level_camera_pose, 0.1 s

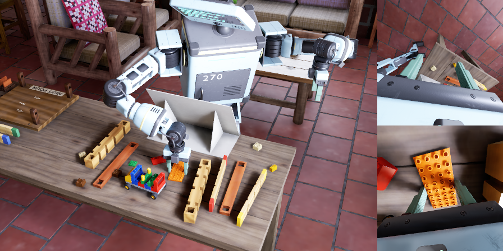R -75 1231 1374, 0 100 -1, 97 0 -23, 63. L 526 932 1521, -1 100 -1, -8 -1 -100, 75. Base. Camera 1244, -1 58 81, 100 2 0
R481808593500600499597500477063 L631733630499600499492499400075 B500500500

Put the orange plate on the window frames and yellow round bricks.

R481806593500600499598500478053 L632733630
